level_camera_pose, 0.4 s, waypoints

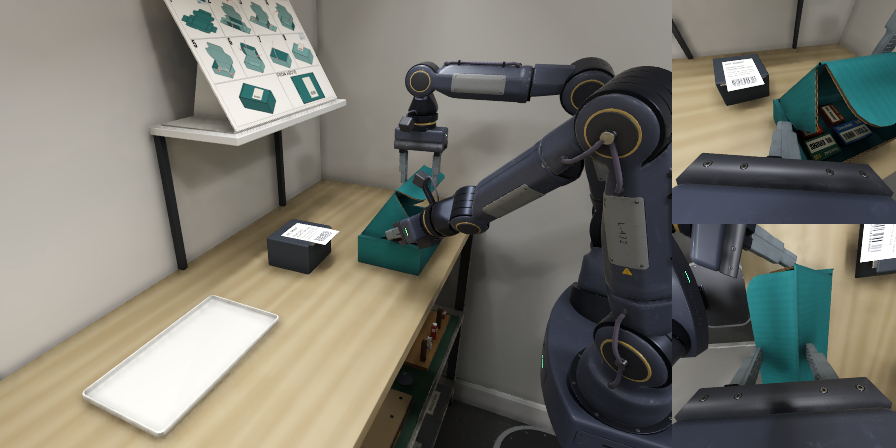R 190 340 985, 2 100 -1, -90 2 44, 62. L 118 428 874, -53 53 66, 78 0 63, 0. Base. Camera 528, -1 42 91, 100 1 0
R547585496502600499410502544062 L530607469447553566578500563000 B500500500

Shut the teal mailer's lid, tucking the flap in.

L531613471447553566578500563000
